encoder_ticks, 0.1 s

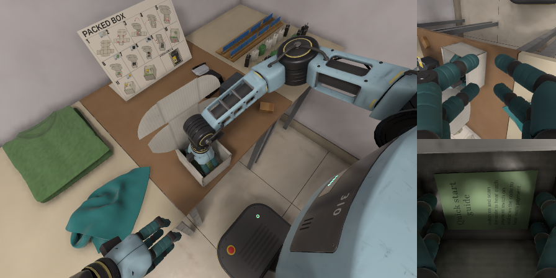R joints 81 11 -106 88 -101 72 85, 429 16 17, 3 0 -100, -99 10 -3, 102, tips 19 -59 131, 19 59 132, -19 60 131, -19 -59 131. L joints 97 106 -99 137 -58 71 114, 298 238 201, 0 -63 -77, 0 77 -63, 15, tips 19 16 131, 19 -15 131, -19 -16 131, -19 16 131. Torso joints 697. Base. Camera 209 185 654, 37 -35 -86, -72 -70 -2
2970,2178,843,3051,904,2865,3020,102,19,-59,131,19,59,132,-19,60,131,-19,-59,131,3151,3259,922,3606,1391,2857,3349,15,19,16,131,19,-15,131,-19,-16,131,-19,16,131,697,0,0,2048

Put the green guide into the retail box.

3007,2193,869,3089,930,2900,3028,103,19,-59,131,19,59,132,-19,60,131,-19,-58,131,3150,3259,921,3606,1389,2855,3347,15,19,17,131,19,-16,131,-19,-16,131,-19,16,131,698,0,0,2048
